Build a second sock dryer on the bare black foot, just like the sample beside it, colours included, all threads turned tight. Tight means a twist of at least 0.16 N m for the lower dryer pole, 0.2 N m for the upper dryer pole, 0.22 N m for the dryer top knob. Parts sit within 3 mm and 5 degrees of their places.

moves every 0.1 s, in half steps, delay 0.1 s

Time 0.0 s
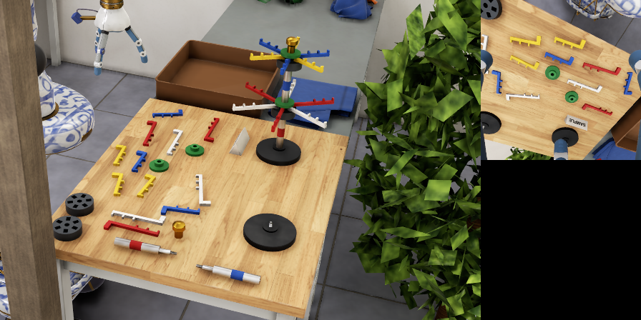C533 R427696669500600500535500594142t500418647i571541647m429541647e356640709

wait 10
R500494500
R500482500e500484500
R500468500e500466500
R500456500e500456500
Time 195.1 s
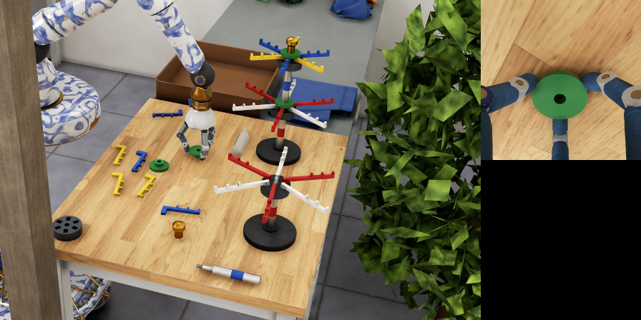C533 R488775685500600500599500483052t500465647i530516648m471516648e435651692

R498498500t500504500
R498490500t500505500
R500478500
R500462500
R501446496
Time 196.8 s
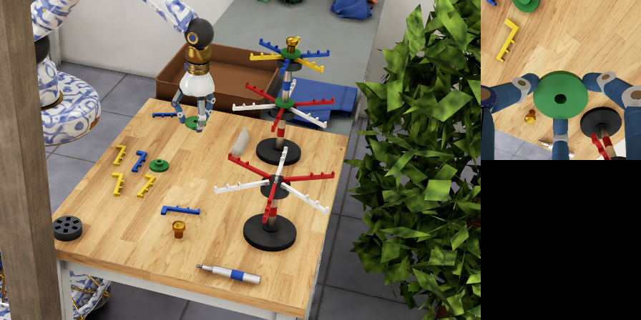C533 R485725643501600501598500480051t500466648i529517648m471516648e416633674

R495434406
R495436405498502500500
R496440401
R498448403498502501500
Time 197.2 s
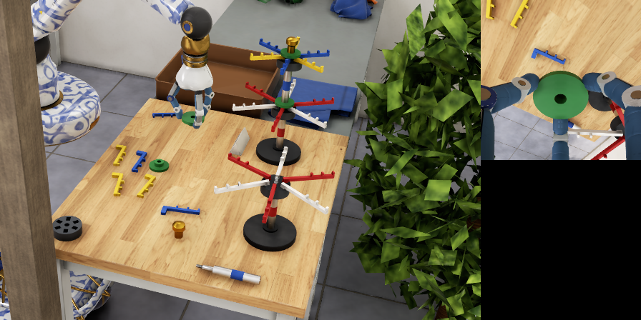C533 R484710622501600501598499479051t500466648i529517648m471516648e416635665

R498470421
R497492442
R499502469
hold
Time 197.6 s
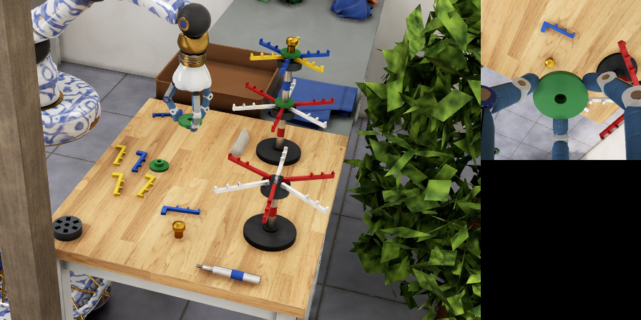C533 R483703605500600500598500479051t500466648i529517648m471516648e419642655

hold
hold
hold
B503500500
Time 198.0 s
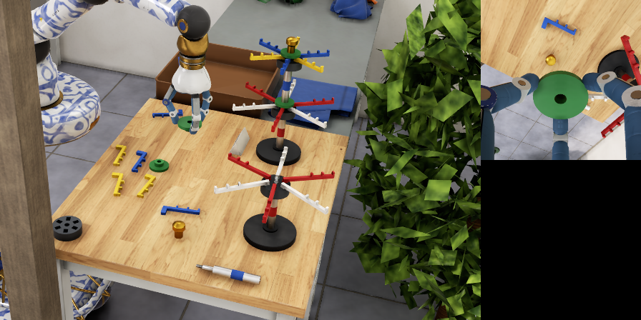C533 R483703604500600500598500479051t500466648i529517648m471516648e419642655

B509500500
B515500500
B521500500
B526500500
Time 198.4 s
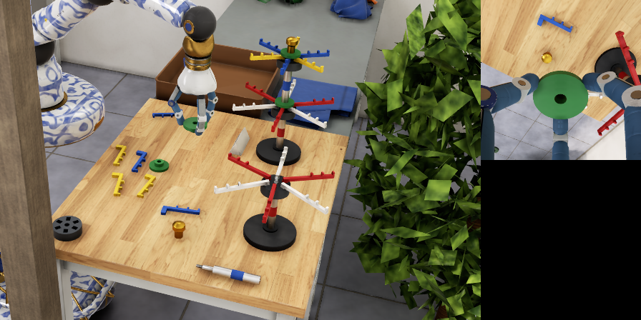C533 R488703602500600500598500479051t500466648i529517648m471516648e423642654

B530500500
B534500500
B538500500
B540500500
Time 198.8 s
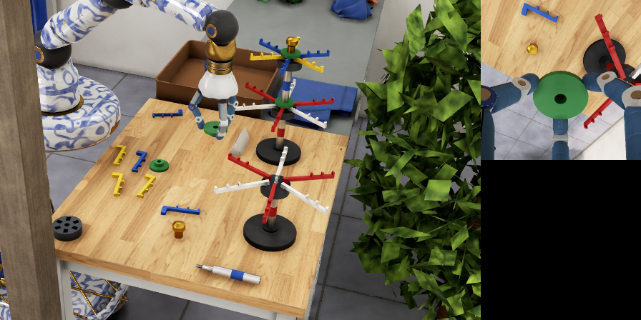C533 R501703599500600500598500479051t500466648i529517648m471516648e435642650

B541499500
B542499500
B541500500
B540500500
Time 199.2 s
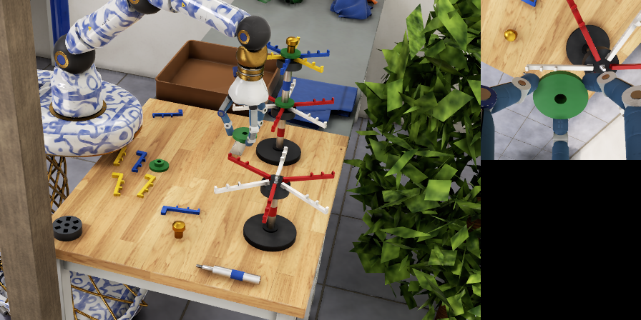C533 R518703594500600500598500479051t500466648i529517648m471516648e452642646

B537500500
B534500500
B530500499
B525500500
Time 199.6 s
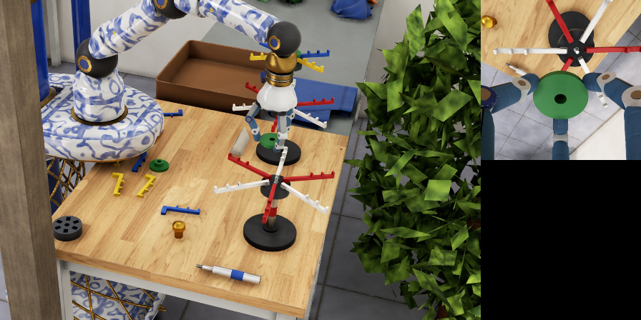C533 R534703590500600500598500479051t500466648i529517648m471516648e468642641

B520500500
B514500500
B508500500
hold
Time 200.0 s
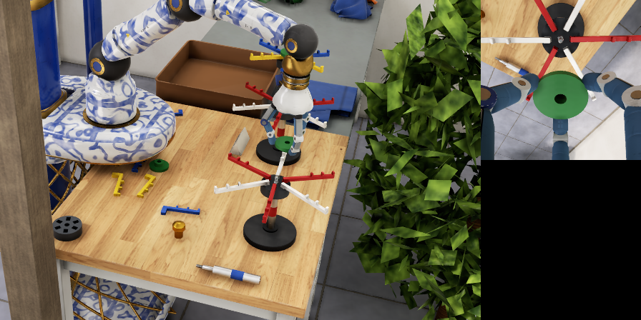C533 R542703588500600500598500479051t500466648i529517648m471516648e477642639

hold
hold
hold
R501526504502498500500
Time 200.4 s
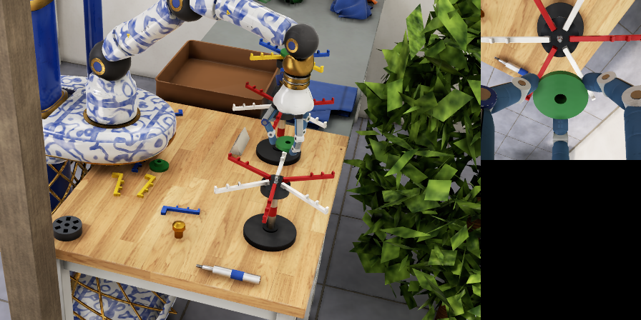C533 R542703588500600500598500479051t500466648i529517648m471516648e478642639

R500554510
R499574512500498500500
R499582512
R498572510
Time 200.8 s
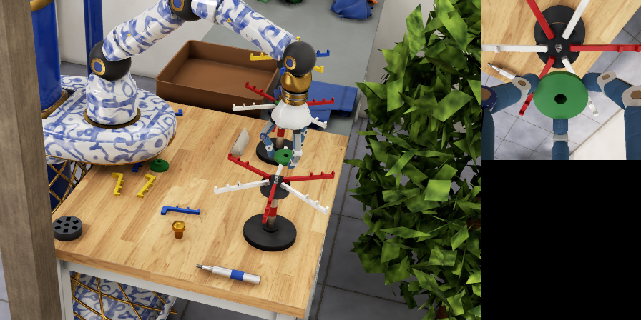C533 R542716590500600501598500480051t500466648i529517648m471516648e478642639

R499556506
R499530504
hold
hold
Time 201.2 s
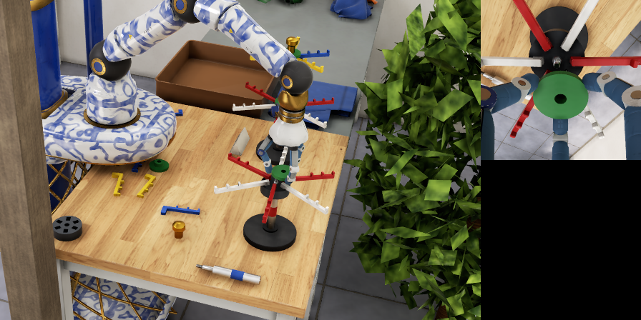C533 R542726591500600501598500480051t500466648i529517648m471516648e480644640

hold
R493502513498500501500
R486504525497500503500
R483502527
R488502518500500502500
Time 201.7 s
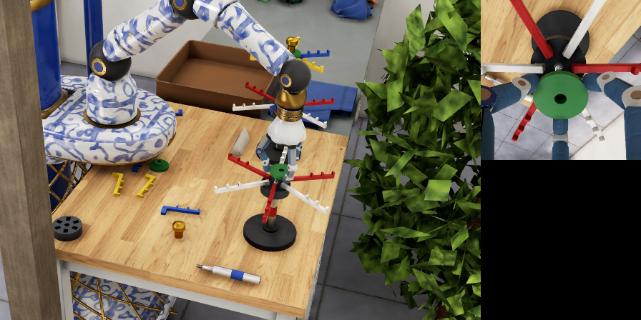C533 R540726594499600499598501480051t500466648i529517648m471516648e479642642

R494504509
R499504504
R500506500
R500512500
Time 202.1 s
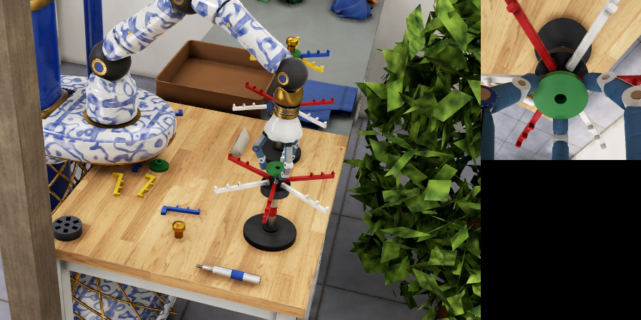C533 R539727596498600499598501480051t500466648i529517648m471516648e478640644

R500516500
R500518500
R498516500
R498516500
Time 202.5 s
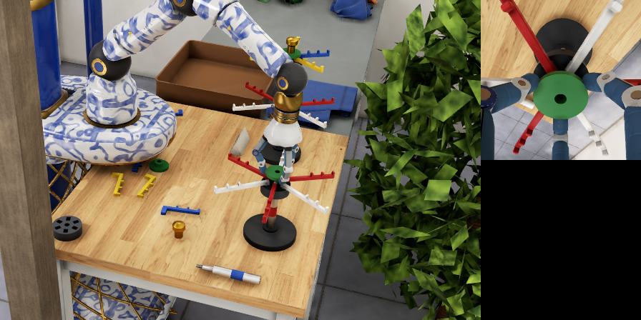C533 R539731596498600499598502480051t500466648i529517648m471516648e479641643

R500514500
R500510500
R500506500
hold
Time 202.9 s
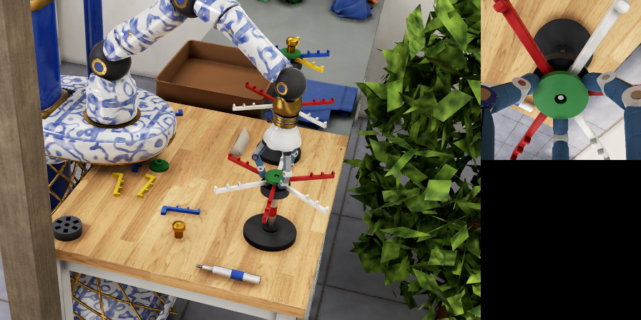C533 R539733596498600499598502480051t500467648i529517648m471516648e479642643

hold
Rt500491500i506504500m494504500
Ri507504500m493504500
Rt500490500
Rt500491500i506503500m494503500
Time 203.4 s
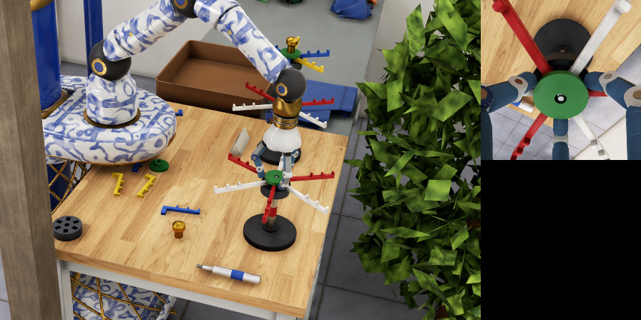C533 R539734596498600499598502480060t500461648i533519648m468518648e479642643

Rt500496499i504503499m495503499
Rt500499499i503502499m497502499
hold
hold
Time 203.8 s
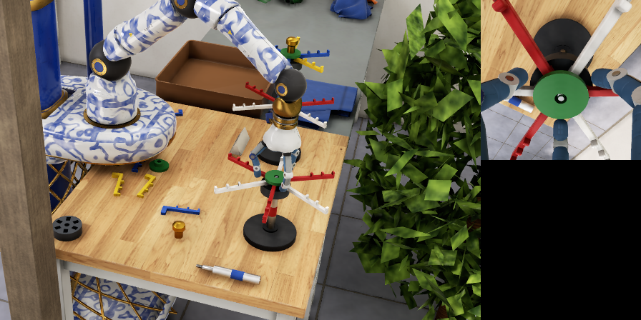C533 R539734596498600499598502480073t500454647i538522647m461522647e479642643

hold
R500486500t500501500i498499500m502499500
R500468500t500506499i493496498m508496498
R500446500t500502499i498499498m502499497
R495432497501500502500t500504500i495497499m505497498
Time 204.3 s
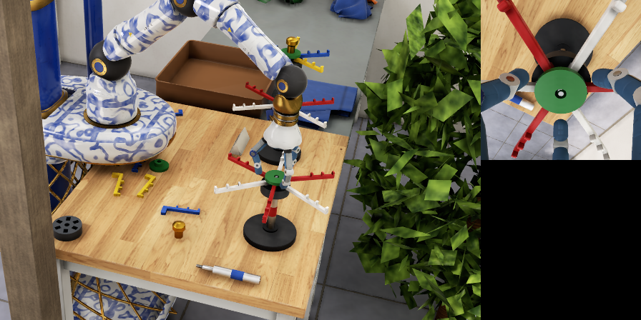C533 R539731596498600499598501480070t500456646i537521647m463521647e479641643

R474440478507492506500t500509498i489494497m510494496
R448462457514482511500t500502500i498499500m501499500
R429480443519474515500t500505498i494497498m505497498
R418490438524470514500t500494499i508504500m492505501
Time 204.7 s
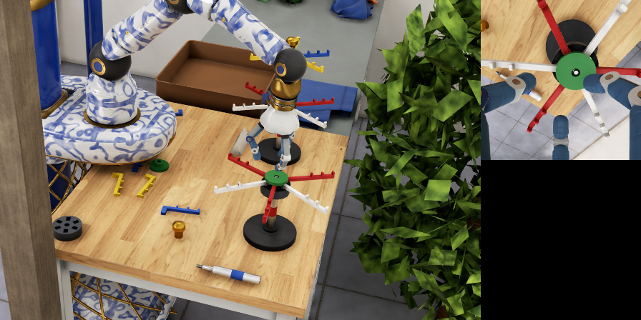C533 R533718591494600504599507487052t500464645i529517644m472516643e475639640

R409494440526468510500
R407498441529466509500
R410504446530462505500
R413514449531460499500
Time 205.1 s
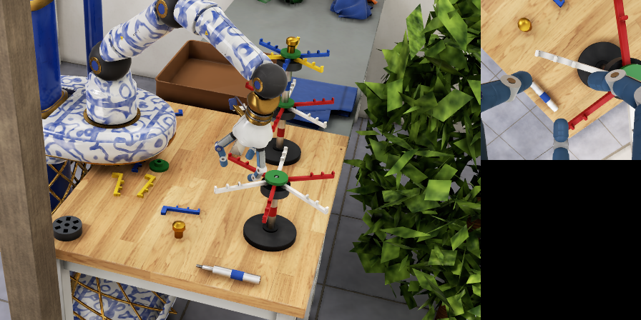C533 R513717579483597520598514513066t500458644i535520644m465520644e471644627

R419526450528458494500
R427538450523454489500
R447556455516450485500
R467572457506448481500
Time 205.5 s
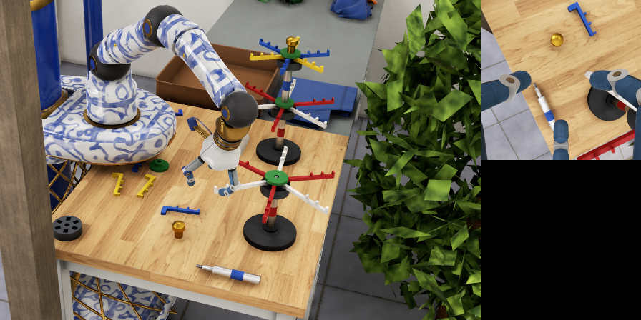C533 R495722568478592533589504546068t500458644i536521644m464521644e465651615

R494584462497446479500
R518588465489448477500
R541584473483450476500
R558580481479452475500
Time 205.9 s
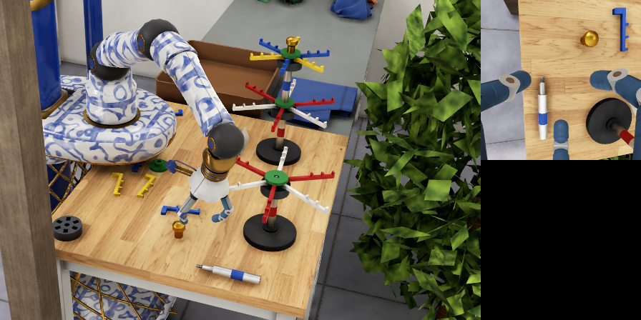C533 R493740559481595525564493577068t500458644i536521644m464521644e463656609

R573572488477456474500
R578566493477460474500
R566558499480468479500
R547546503487480485500e517506508
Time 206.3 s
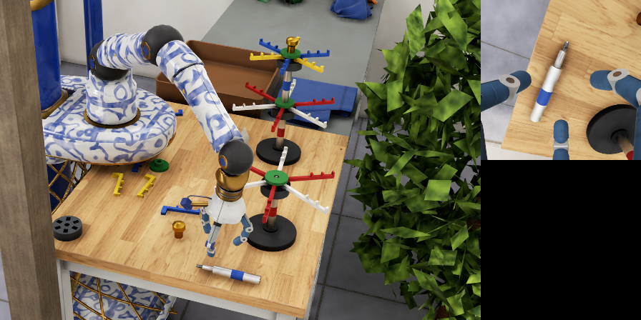C533 R507756555493600507533496594068t500458644i536521644m464521644e466659609

R526524502492490492500e511502507
Re503498503
R502498500499500498500
hold
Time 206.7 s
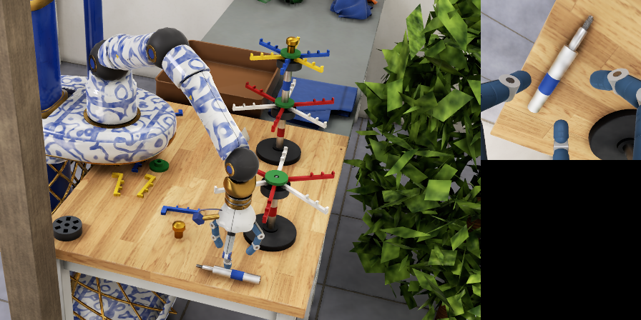C533 R514763555499600500524500597068t500458644i536521644m464521644e468661610

Rt500504503i497499502m503498502
Rt500505503
Rt500506502m502499502
R500500500t500509500i499499501
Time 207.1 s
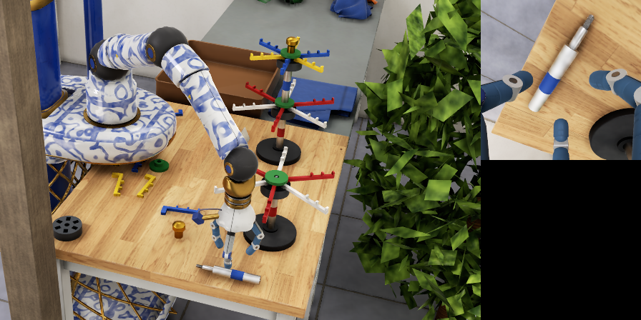C533 R514763555500600500524500597064t500460646i535520645m465520646e468660610

Rt500509500i500500501
hold
hold
hold
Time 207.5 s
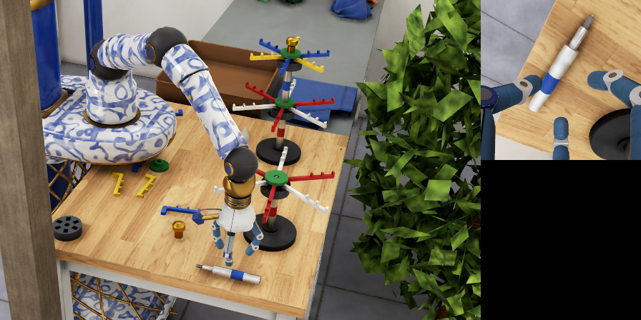C533 R514763555500600500524500597056t500470647i534520647m466520647e468660610

hold
hold
R495524497500502500500
R491548494500504500500
R495552495
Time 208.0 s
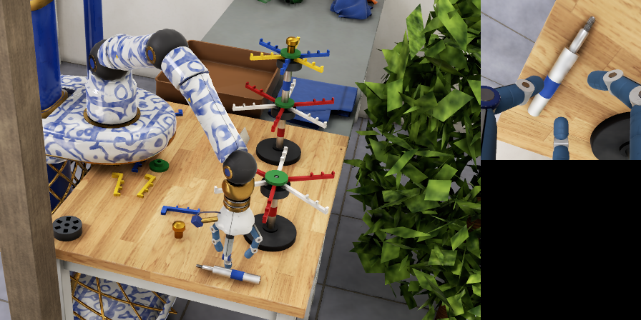C533 R513766554500600500525500597056t500471647i534520647m466520647e468661609

R498542500
R500530500
R500522500
R500512500
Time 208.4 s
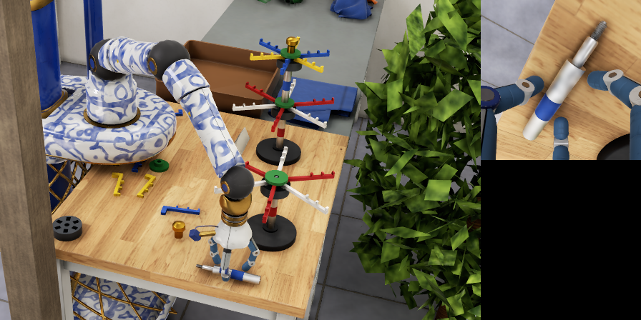C533 R513775554500600500526500597056t500471647i534520647m466520647e469667607

hold
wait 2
Rt500505502i497498500m503498500
hold
Rt500505502
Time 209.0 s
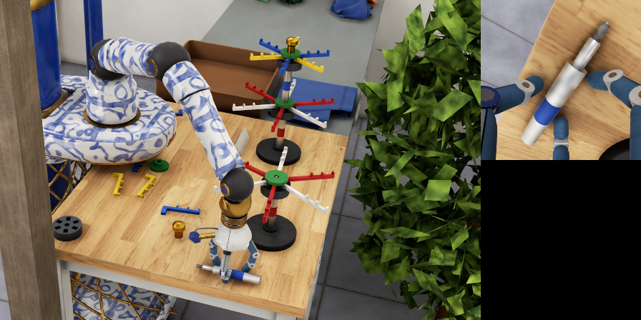C533 R513776554500600500526500597055t500472647i534520647m466520647e470668606

Rt500506501
Rt500508500
Rt500509499
Rt500510498
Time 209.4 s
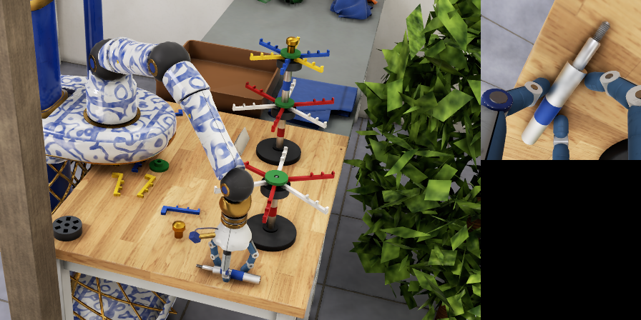C533 R513776554500600500526500597046t500480649i531518647m469518647e470668606

Rt500510498
Rt500511497i499499499m501498500
Rt500512496i499497499m501496500
Rt500515494i498494499m501494500
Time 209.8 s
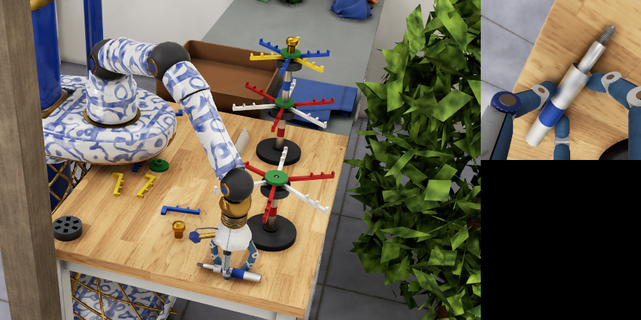C533 R513776554500600500526500597043t500486649i531520647m469520647e470668606

Rt500517491i498491498m502491499
R500498500t500518490i497489498m503489498
R500490500
R500478500
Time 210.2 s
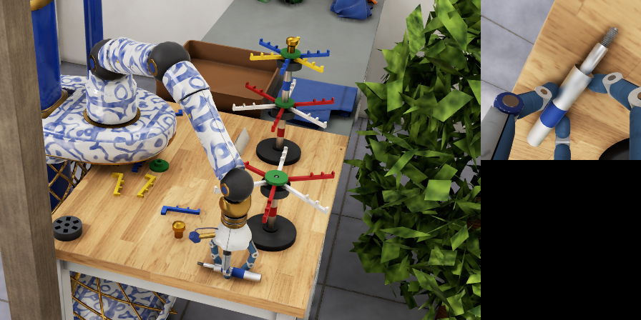C533 R513776554500600500526500597042t500489648i531521646m469521647e470668606

R500460500
R498444501501498502500
R488434507502490511500
R476428513501478523500
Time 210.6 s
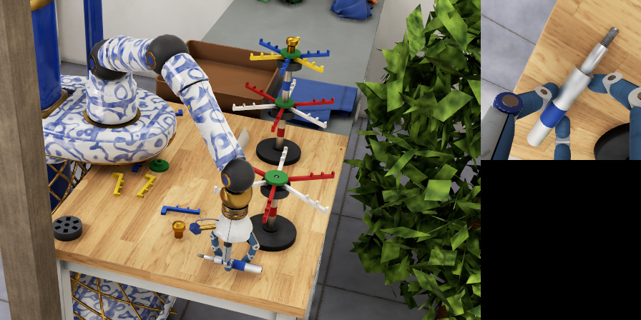C533 R512768554499600500525500597041t500489648i531521646m469521647e468663608

R463432516500464537500
R453438516497456547500
R453440508495450550500
R457438498492448552500
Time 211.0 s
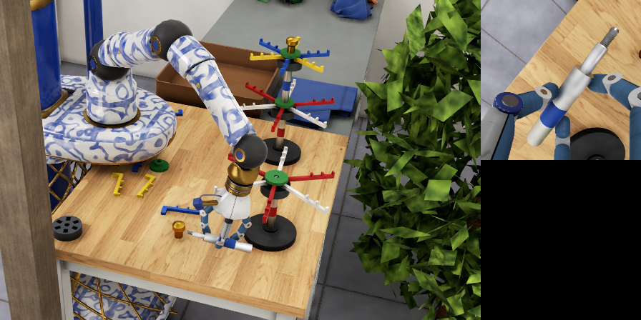C533 R504754557476597496501504600041t500489648i531521646m469521647e471657614

R465440490488448551500
R475438486485446548500
R488436483482444543500
R498434481478442540500
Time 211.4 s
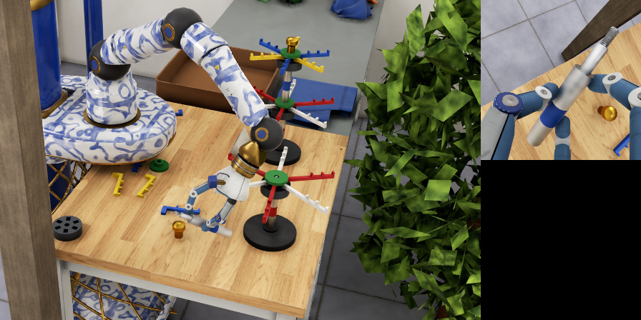C533 R496740555449582473461506592041t500489648i531521646m469521647e476652623

R511436486475442537500
R524438493472442533500
R536442502471440528500
R544446512472442524500
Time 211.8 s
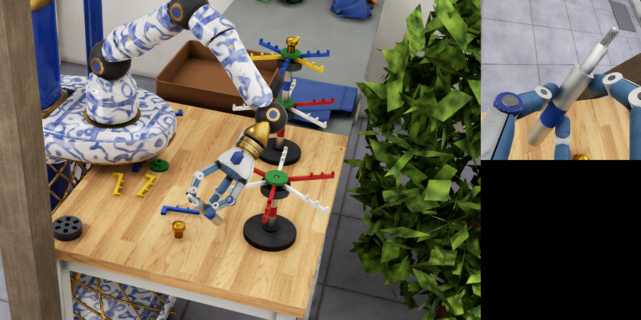C533 R498725551449559437425505566041t500489648i531521646m469521647e479645636

R552452524471442518500
R557456536472444514500
R559462548473446510500
R560468559475448509500
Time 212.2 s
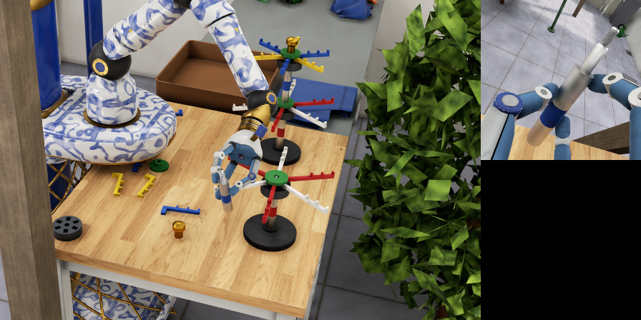C533 R510714555476536410404503527041t500489648i531521646m469521647e478637649

R560472569476450505500
R557476575477452501500
R552484584478452499500
R549490589480454497500
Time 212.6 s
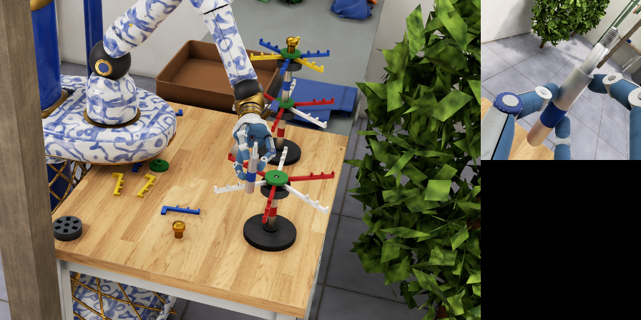C533 R524707569511518402401500489041t500489648i531521646m469521647e475632660

R544498594482456496500
R538506595485458494500
R528518576489468495500
R517528549493480496500
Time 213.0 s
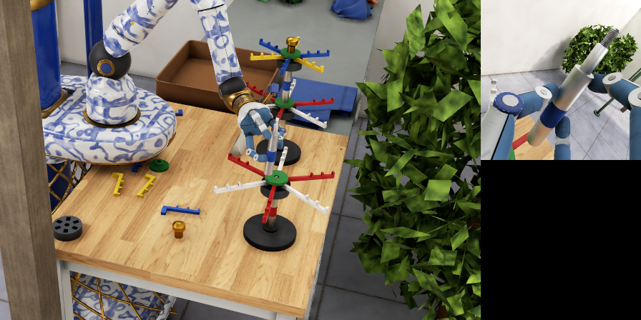C533 R535706591544504410410500456041t500489648i531521646m469521647e474631666

R507522522497490497500
hold
R500500500
hold
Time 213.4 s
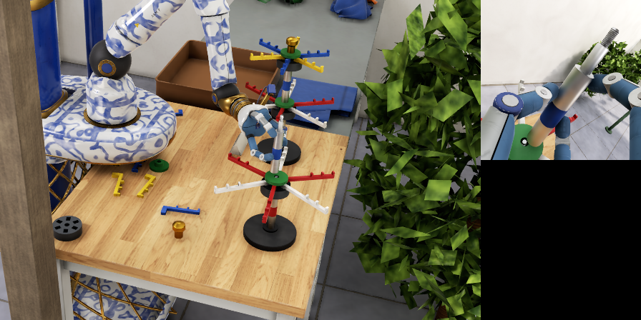C533 R537710598552500415415500448041t500489648i531521646m469521647e478634668

hold
R506500499
R514504501500500502500
R512508503
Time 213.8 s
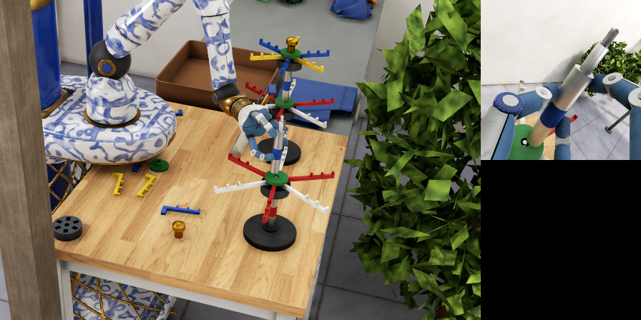C533 R538710598552500415415500448041t500489648i531521646m469521647e479635668

R502508500
R498508500
R498508500
R500508500
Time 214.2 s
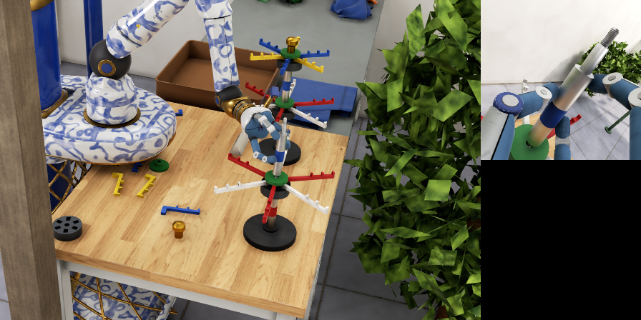C533 R539712598552500415415499448041t500489648i531521646m469521647e481636668

R500508500
hold
hold
hold
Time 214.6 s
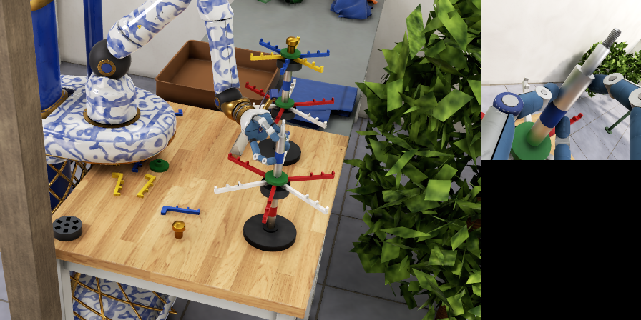C533 R539713598552500415415499448041t500489648i531522646m469521647e482637668

Rt500495499i508505500m492505500
Ri509505501m491505501
Rt500495499i510506501m490505501
Rt500495499i509505500m491505500
Rt500495498i503500499m497501499
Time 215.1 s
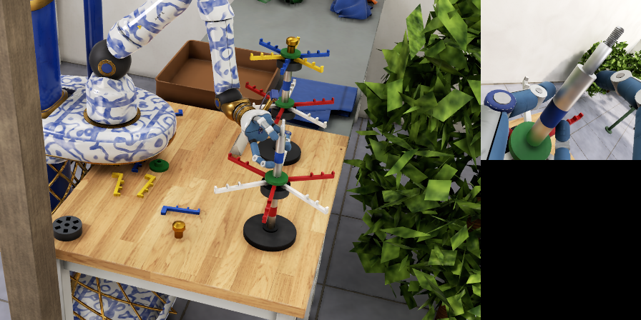C533 R540714598552500415415499448057t500484647i539527647m460525648e482638668

Rt500494499i500497500m500498499
Rt500492500i498496500
Rt500490501i499497500
Rt500489501
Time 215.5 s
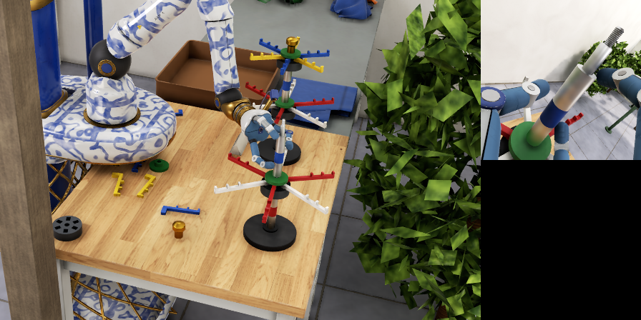C533 R540714598552500415415499448063t500476646i541525647m459525647e482638668

Rt500491501i500499500
Ri500499500
Rm500499500
R498500501t500492497i498498500m502498500
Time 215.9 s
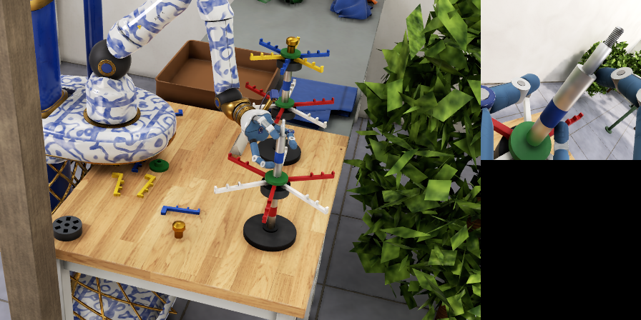C533 R540714598552500415415499448069t500466647i541524647m459524647e482638668

R489500510t500497492i493496494m507495494
R480498522t500502488i490494489m510494489
R469490544t500508489i489494488m510494488
R462478559500502498500t500509493i490494491m510494491
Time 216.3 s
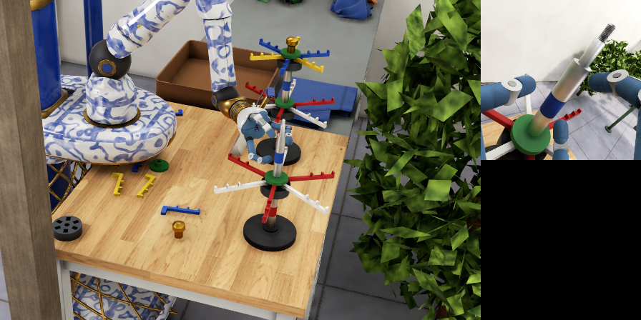C533 R536713601552501415415499448057t500465637i532519639m468518640e481637669

R463452545499510496500i492495495m508495495
R469426518498520491500i497498498m503498498
R475412486501536486500i497498499m503499499
R476410462505550481500t500500501m502499499
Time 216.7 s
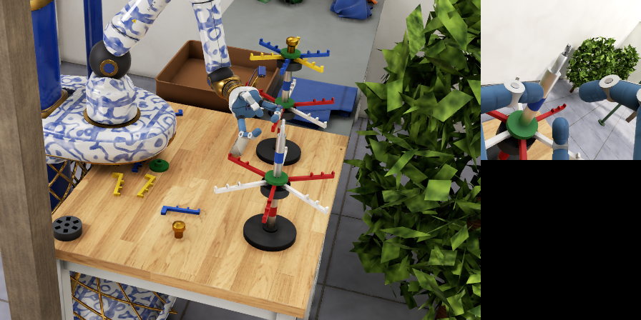C533 R529701609543498410410503457039t500473633i524514633m475514633e471629674

R475422449511560478500t500495504i494496498m507496498
R473438447518564477500t500498501i499499500m501499500
R472458452523562479500t500502498
R473474459532562479500
